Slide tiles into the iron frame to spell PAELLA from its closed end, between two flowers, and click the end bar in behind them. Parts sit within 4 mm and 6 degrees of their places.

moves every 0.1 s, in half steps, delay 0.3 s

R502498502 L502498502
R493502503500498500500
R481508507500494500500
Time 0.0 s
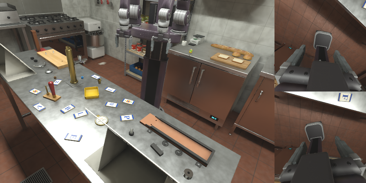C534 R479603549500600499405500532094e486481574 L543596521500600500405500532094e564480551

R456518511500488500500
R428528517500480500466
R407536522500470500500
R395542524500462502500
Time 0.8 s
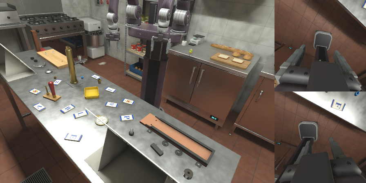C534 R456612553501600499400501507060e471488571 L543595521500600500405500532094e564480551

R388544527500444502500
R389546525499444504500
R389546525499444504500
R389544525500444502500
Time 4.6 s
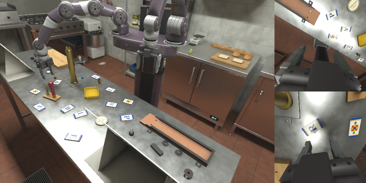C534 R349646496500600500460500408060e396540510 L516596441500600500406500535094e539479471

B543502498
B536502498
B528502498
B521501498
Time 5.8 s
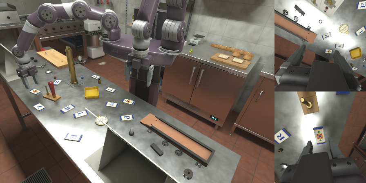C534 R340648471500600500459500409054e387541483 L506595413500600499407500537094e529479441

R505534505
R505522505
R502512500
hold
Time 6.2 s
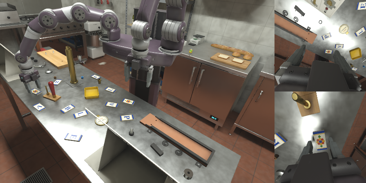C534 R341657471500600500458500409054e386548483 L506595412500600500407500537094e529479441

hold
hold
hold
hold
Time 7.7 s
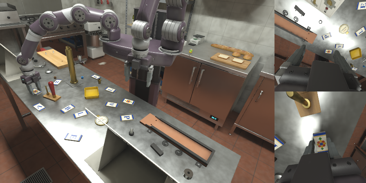C534 R341659471500600500458500409036e386550483 L506595412500600500407500537094e529479441

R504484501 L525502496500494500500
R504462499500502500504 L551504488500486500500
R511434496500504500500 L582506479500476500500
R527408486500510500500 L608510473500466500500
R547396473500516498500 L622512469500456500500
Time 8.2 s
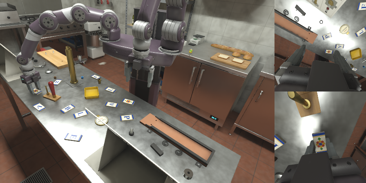C534 R341657471500600500458500409036e386548483 L508596412500600500406500535094e530479441

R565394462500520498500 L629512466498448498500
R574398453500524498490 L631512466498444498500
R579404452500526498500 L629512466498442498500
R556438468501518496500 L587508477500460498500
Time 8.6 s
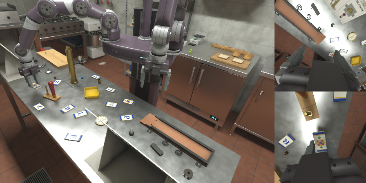C534 R346641468499600500452499412037e390531481 L528598406499600500401499512094e539480436

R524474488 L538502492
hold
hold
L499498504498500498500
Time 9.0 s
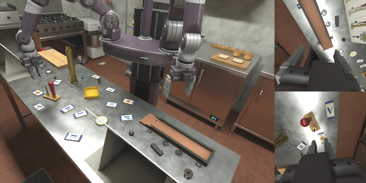C534 R360623459499600500439499421027e400511476 L552601399498600500403499476094e551482431

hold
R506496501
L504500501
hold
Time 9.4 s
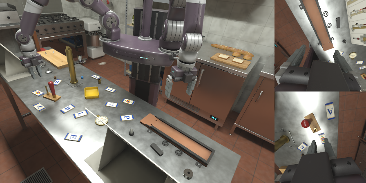C534 R360623458501600500438500421027e400511476 L552600399500600500403500475094e551482431

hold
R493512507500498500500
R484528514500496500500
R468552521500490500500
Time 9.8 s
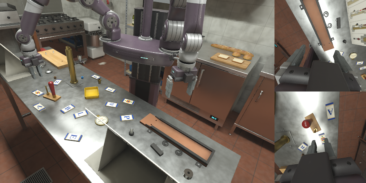C534 R360623458500600500438500421027e400511476 L552601399500600500403500475094e551482431

R455572529500482502533
R450580533500480502500
R455572529500484502500
R468552521500490502500
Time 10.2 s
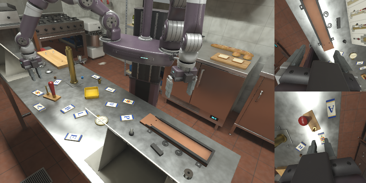C534 R355631461501600500443501418027e394522477 L552601399500600500403500475094e551482431

R482530513500494502500
R493512507
hold
hold
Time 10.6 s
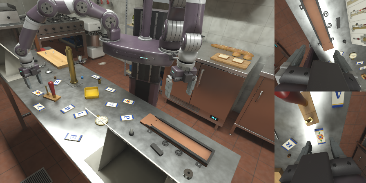C534 R347644466501600500451501413060e389533480 L552600399500600500403500475094e551482431

hold
R504508503500500502494
R504520501
R504534501
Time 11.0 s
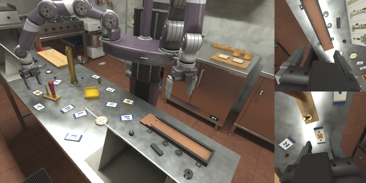C534 R346646467501600500452501412060e389536480 L552601399500600500403500475094e551482431

R504544501498498500500
R504544501
R504536503
R504524503
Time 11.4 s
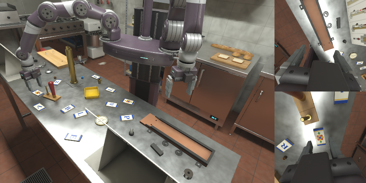C534 R346651467500600500452500412054e388542480 L552601399500600500403500475094e551482431

R502514500
hold
hold
hold
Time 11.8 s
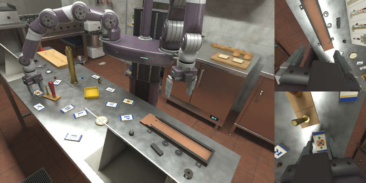C534 R346659467500600499453500412054e388547480 L552600399500600500403500475094e551482431

R502498502500500502475
hold
R502498502500500500500
hold
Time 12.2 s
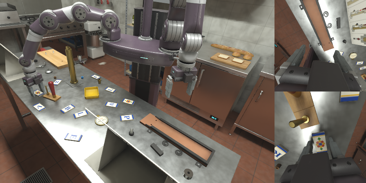C534 R346659467500600499453500412054e388548480 L552601399500600500403500475094e551482431

R502494500 L508500499500498500500
R502486500 L521502497500496500500
R504462499500502500504 L544504491500490500500
R509432493500504500500 L570506483500480500500
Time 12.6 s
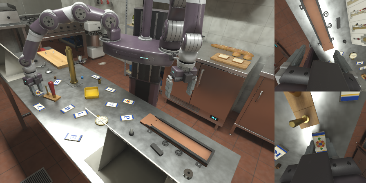C534 R346659467500600500453500412036e388547480 L552601399500600500403500474094e552482431

R522408479500510500500 L589510474500470500500
R541398458500516500500 L602512472500462500500
R556398440500520498500 L599512473500462500500
R566404431500522498500 L587510475498470498500
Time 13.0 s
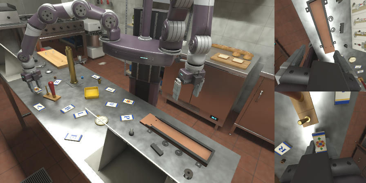C534 R347650466499600499451499413036e388540479 L562602396500600500407500464094e556483429

R566408428500526498500 L566506482498480498500
R566410428500528498500 L544502489500488498500
R570414428500530498500 L525500496500494498500
R580420430500530498500
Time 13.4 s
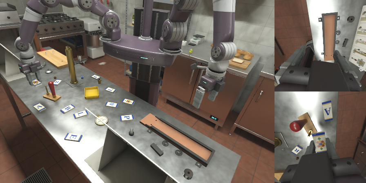C534 R359629453498600499438499421036e397520473 L581604390499600500417500443094e567488425

R594432434500532498500
R606450442500532498500 L502500502
R619468452498534498500
R626484461498534498500
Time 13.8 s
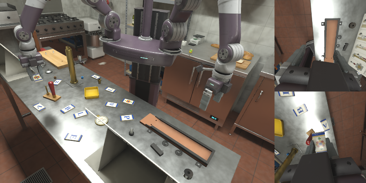C534 R377611436498600500421499439036e414502465 L585604389500600500420500440094e570489424

R629494468500536498500
R630498470500536498500
R631498468498536498500
R632498470498536498500
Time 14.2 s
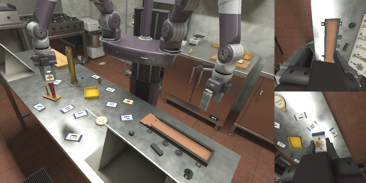C534 R399607428498600500410498457036e425495461 L586605389500600500420500440094e570489424

R632498470501538496500
R630500470501538496500
R628500470498536498500
R628500470498536498500
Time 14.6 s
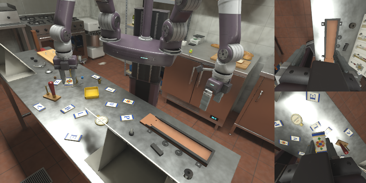C534 R429607420498600500401498486036e444491456 L586605389500600500420500440094e570489424

R630500470498536498500
R630502470500536498500
R629510476500534498500
R628524486498534498500
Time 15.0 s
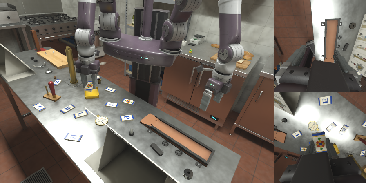C534 R453607414499600500400499509036e455491453 L586605389500600500420500440094e570489424

R623542501498532498500
R615560514498532498500
R605574525498530498500
R598582534498528498500
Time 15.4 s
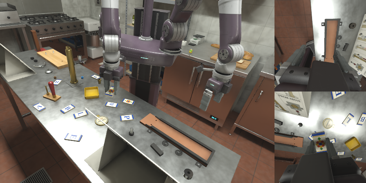C534 R480610409498600500406499533036e471495449 L586605389500600500420500440094e570489424

R593586537498526498500
R591586539498524498500
R585580538500522498500
R574570532500518498500
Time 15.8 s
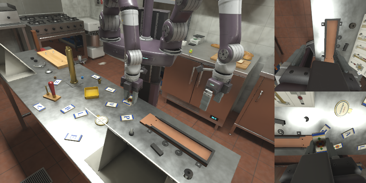C534 R504628415499600500416499554036e491510444 L586605389500600500420500440094e570489424

R557554523498512498500
R536534516498508498500
R518518511
hold
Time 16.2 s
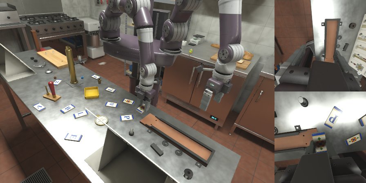C534 R518642421499600500423499564036e501521445 L586605389500600500420500440094e570489424

R501500504
hold
hold
hold
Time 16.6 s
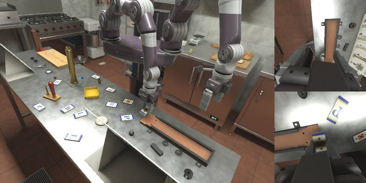C534 R522646422500600500424500565036e505526446 L586605389500600500420500440094e570489424

hold
R495500503 L497496506
L497494506
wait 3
R505504497
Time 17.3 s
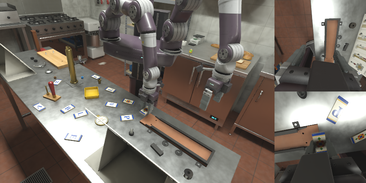C534 R522646422500600500424500565036e505526446 L586604390500600500420500440094e570489424

R510510489
R517520482
R520530479500502498500
R515534484
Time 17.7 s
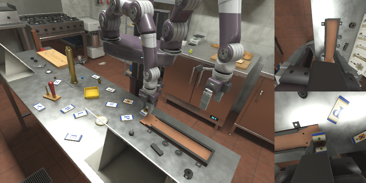C534 R523647421499600500424500565036e506527445 L586604390500600500420500440094e570489424

R507532493
R502524498498500500500
R500514502498500500510
R500504502498500500507
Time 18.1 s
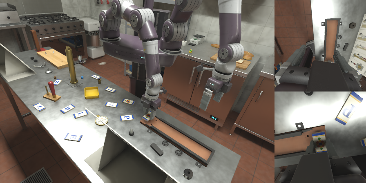C534 R526653417500600501425499566036e507534443 L586604390500600500420500440094e570489424

hold
hold
hold
R505498497
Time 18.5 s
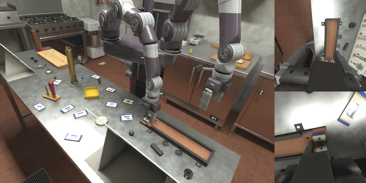C534 R527656417500600500425500566043e507537443 L586604390500600500420500440094e570489424

R512498490
R524496479
R535496471
R542498464
R542500464
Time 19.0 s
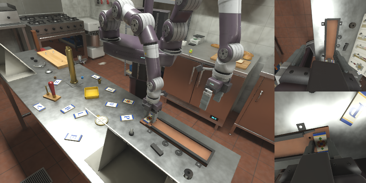C534 R528656415500600500425500566043e508538443 L586604390500600500420500440094e570489424

R533498473
R521498483
R509498493
hold
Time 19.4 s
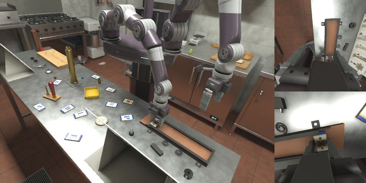C534 R538656407500600500425500566043e510545442 L586604390500600500420500440094e570489424

hold
R498490502
R496478501
R484456499500506500500
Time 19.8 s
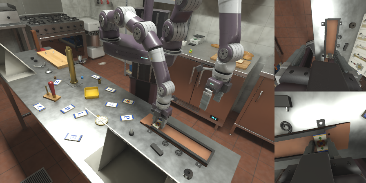C534 R539656406500600500425500566043e511546442 L586604390500600500420500440094e570489424

R466440499500510500500
R434442494500516500500
R402454490502524500500 L495498503
R385464488502528500500 L485504506500496500500
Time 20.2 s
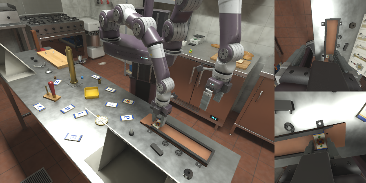C534 R537650405500600499427500568043e510542442 L586604390500600500420500440094e570489424

R379470487500530500500 L470510511500492500500
R379472487500532502500 L446522522500486500500
R381474487500534502500 L423532528498478500466
R381474487502534502500 L406540534498470500500
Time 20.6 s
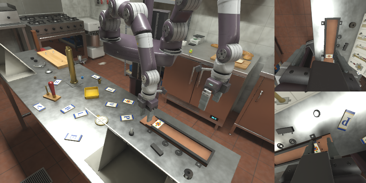C534 R514640402501600500441501581043e495526438 L583606390500600500422500438094e569489424

R381474487502534502500 L395542536500464500500
R379474487500534502500 L393544538500460500500
R379474487500532502500 L393546538500456502500
R381474487500530502500 L392546540500454502500
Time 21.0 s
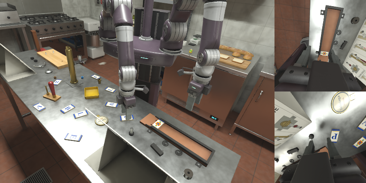C534 R492635399501600500460500592043e483520436 L567613395501600500433500426060e563491421

R385476488500528502500 L392546540498452500500
R396478490500522502500 L393544538498452500500
R412482490502516502500 L395544536500452500500
R438486494500510502500 L394542532500454500500
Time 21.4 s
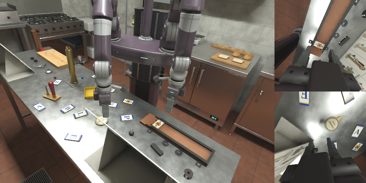C534 R467630396501600500482501598043e467516435 L545623403500600500459500409060e548496416

R464490498500506502500 L393542534498456502500
R484494501 L394542532498460502500
L396542532500464502500
R500500502500500500500 L406538528500470502500
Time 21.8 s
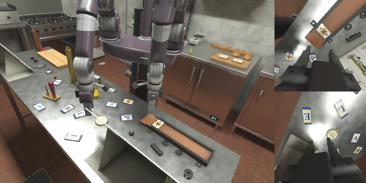C534 R451627394500600500492500600043e455514435 L520635411501600500496500400060e522508418

R500500500 L420530522499478504500
L443520515499486504500
L464510510500492502500
L483504503500496502500
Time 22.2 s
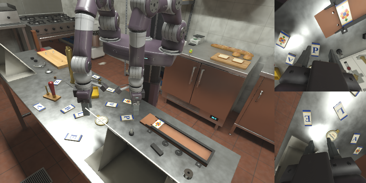C534 R450627394500600500493500600043e455514435 L502643417502600500517499401060e508515422

L494500501
R502498502
hold
hold
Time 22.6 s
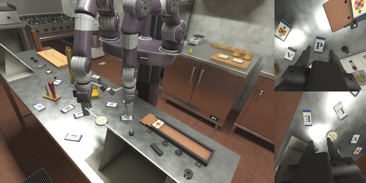C534 R450627394500600500493500600043e455514435 L496645419501600500522499402060e502519425

hold
L502498500
R504498501
L504500501
R502498502
hold
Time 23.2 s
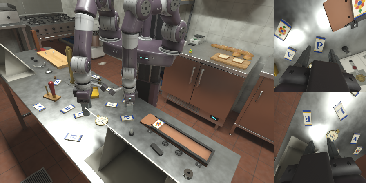C534 R450627394500600500493500600043e455514435 L496645419500600500522500402060e502519425

hold
L497508504500500500494
L495520505
L493536505
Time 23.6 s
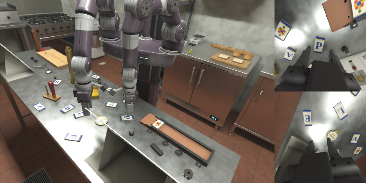C534 R450627394500600500493500600043e455514435 L496645418500600500522500402060e502519425

L491546505
L493546503
L497538504
L500526502
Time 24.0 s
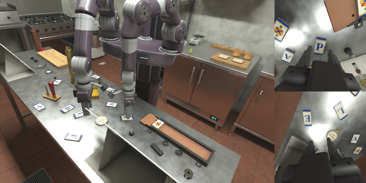C534 R450627394500600500493500600043e455514435 L495651419500600500522500402054e501523425

L502514502
L502506502
hold
hold
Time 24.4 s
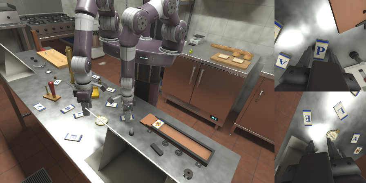C534 R450627394500600500493500600043e455514435 L494658419500600500522500402054e500532425

hold
L502498500502500500475
hold
hold
hold
